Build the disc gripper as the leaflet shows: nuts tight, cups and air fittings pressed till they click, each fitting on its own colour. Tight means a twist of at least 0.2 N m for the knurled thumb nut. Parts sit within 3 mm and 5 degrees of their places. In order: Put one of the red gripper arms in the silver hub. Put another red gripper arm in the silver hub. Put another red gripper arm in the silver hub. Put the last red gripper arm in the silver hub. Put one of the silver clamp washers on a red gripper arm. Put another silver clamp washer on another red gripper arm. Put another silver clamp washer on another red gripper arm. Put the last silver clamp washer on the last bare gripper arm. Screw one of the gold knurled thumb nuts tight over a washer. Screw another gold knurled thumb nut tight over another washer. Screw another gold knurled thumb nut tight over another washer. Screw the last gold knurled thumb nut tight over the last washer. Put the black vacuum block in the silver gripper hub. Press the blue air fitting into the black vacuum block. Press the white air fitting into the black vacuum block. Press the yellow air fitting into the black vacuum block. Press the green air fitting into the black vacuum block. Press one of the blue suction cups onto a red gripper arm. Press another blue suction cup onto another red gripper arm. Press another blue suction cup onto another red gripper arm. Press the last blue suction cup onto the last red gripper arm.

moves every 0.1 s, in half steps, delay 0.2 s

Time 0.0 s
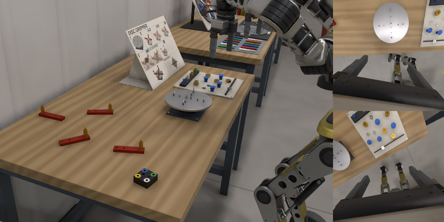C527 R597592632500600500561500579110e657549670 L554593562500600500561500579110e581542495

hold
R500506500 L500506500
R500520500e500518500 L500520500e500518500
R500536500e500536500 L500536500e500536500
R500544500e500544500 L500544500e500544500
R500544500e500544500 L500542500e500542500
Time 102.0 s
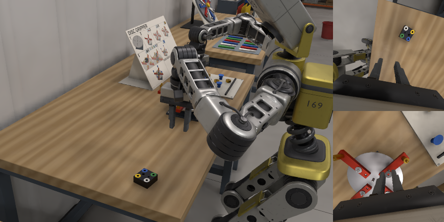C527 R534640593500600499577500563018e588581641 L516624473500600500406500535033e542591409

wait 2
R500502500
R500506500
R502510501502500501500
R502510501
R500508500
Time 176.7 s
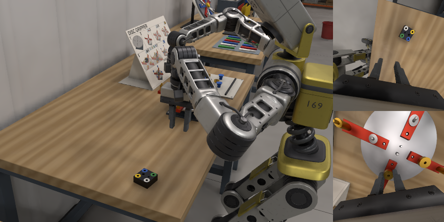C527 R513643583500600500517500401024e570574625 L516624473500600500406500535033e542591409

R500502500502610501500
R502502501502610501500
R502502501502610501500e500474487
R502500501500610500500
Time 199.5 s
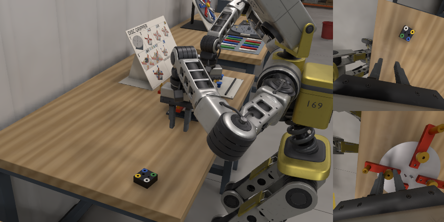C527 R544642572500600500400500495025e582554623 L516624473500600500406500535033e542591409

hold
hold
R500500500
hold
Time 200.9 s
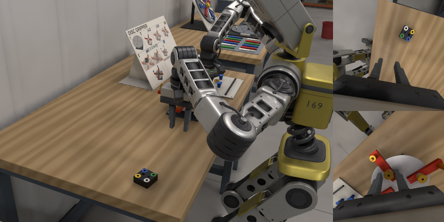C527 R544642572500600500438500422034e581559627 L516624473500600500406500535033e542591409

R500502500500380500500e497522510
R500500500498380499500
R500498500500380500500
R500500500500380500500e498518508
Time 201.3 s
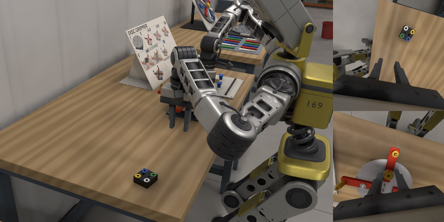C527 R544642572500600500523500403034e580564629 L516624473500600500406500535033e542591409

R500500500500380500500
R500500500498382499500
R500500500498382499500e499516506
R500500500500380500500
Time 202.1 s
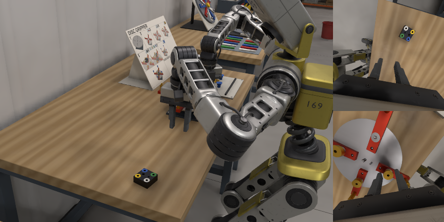C527 R544642572500600500590500543034e579573633 L516624473500600500406500535033e542591409

R500500500500380500500e499512502
R500500500500380500500
R500500500500384500500
R500500500500398500500
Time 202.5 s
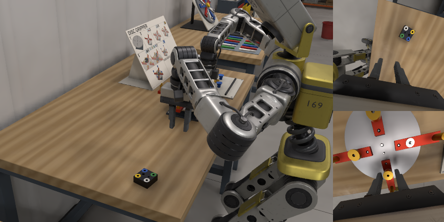C527 R544642572500600500522500598034e579575634 L516624473500600500406500535033e542591409

R500500500500420500466e498504499
R500500500501454498500
hold
R500500500500498500500
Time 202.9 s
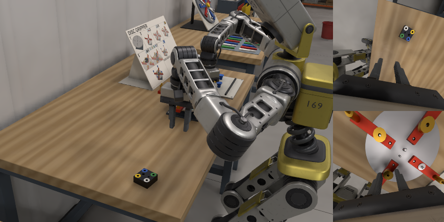C527 R544642572500600500450500586034e579578634 L516624473500600500406500535033e542591409

R500500500500504500500
R500500500500526500500
R500500500500554500500
R500500500500582500500
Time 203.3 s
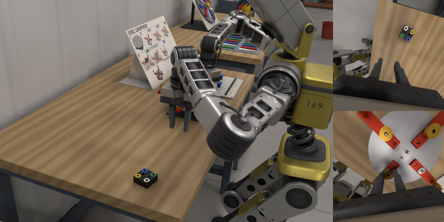C527 R544642572500600500444500583026e579578634 L516624473500600500406500535033e542591409

R500500500500600500500e502486496
R499500502500610500500
R499500502500612500500
R499500502502612501500e502484496
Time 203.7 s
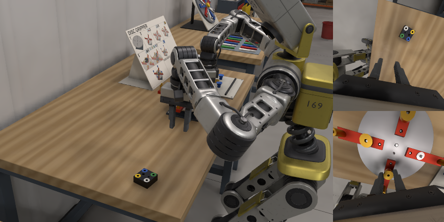C527 R544642572500600500497500600026e579576634 L516624473500600500406500535033e542591409

R499500502502612501500
R499500502500612500500
R499500502500612500500e503482495
R499500502500614500500
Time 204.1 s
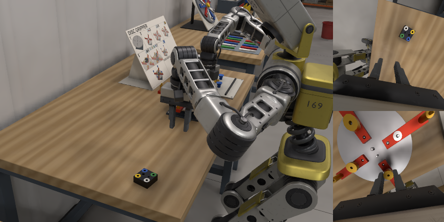C527 R544642571500600500572500569026e579574633 L516624473500600500406500535033e542591409

R501500503503614499500
R501500503503612499500e501482494
R501500503501612498500
R501500503500612500500
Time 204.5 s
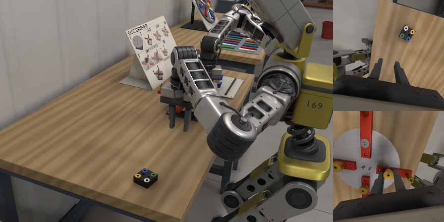C527 R544642571500600500600500492026e580570632 L516624473500600500406500535033e542591409

R501500503501612498500e503478490
R501500503501612498500
R501500503501612498500
R502500501500612500500
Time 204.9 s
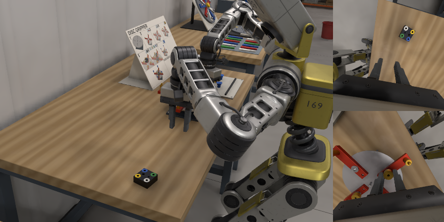C527 R544642571500600500561500421026e580566631 L516624473500600500406500535033e542591409

R502500501502612501500e502474487
R502500501501612498500
R502500501501612498500
R502500501501612498500e502474483
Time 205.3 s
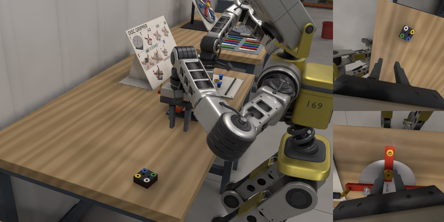C527 R544642572500600500482500402026e581562629 L516624473500600500406500535033e541591409

R502500501501612498500
R502500501503612499500
R502500501501610498500
R502500501501592498500
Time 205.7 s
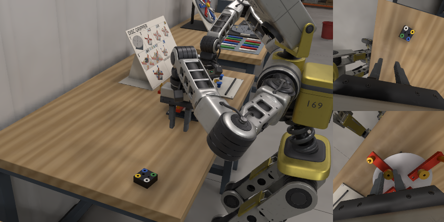C527 R544642572500600499415500448026e581557626 L516624473500600500406500535033e542591409

R500500500501568498510
R500500500501538498508
hold
hold
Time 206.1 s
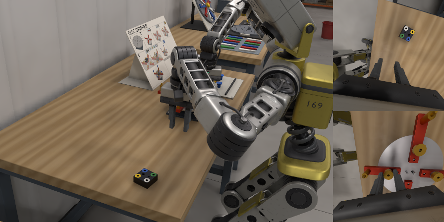C527 R544642572500600500401500513036e582553623 L516624473500600500406500535033e542591409

hold
hold
R500500500500468500500
R500500500500434500500e500512509
R500500500500408500500
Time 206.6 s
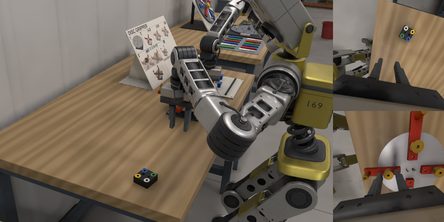C527 R544642572501600500402501519034e582552622 L516624473500600500406500535033e542591409

R500500500500390500500
R500500500498382499500
R500500500498380499500e498524517
R500500500499380502500
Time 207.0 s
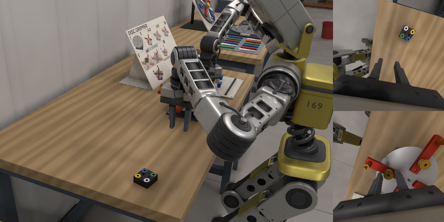C527 R544642572501600501410501456034e581557625 L516624473500600500406500535033e542591409

R500500500499380502500
R500500500500380500500e496522512
R500500500500380500500
R500500500500380500500
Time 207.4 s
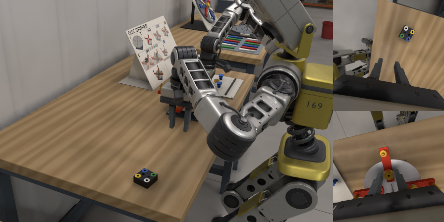C527 R544642572500600500478500402034e581562629 L516624473500600500406500535033e542591409

R500502500500380500500e496518507
R500502500500382500500
R500500500498380499500
R500500500500380500500e499516506
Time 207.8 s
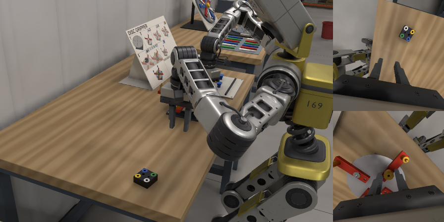C527 R544642572500600500563500422034e580567631 L516624473500600500406500535033e542591409

R500500500500380500500
R501500498500380500500
R500500500500380500500e499514506
R500500500500380500500
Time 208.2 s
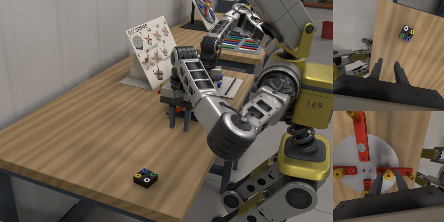C527 R544642572500600500600500500034e580571632 L516624473500600500406500535033e542591409

R500500500501380498500
R500500500500380500500e498514504
R500500500500382500500
R500500500500382500500
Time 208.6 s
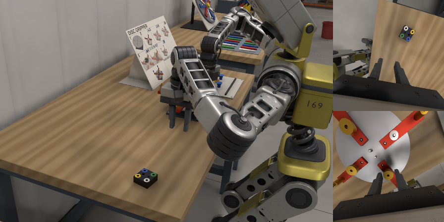C527 R544642571500600500562500579034e579574633 L516624473500600500406500535033e542591409

R500500500498384499500e498510499
R500500500500398500500
R500500500500420500466
R500500500500454500500
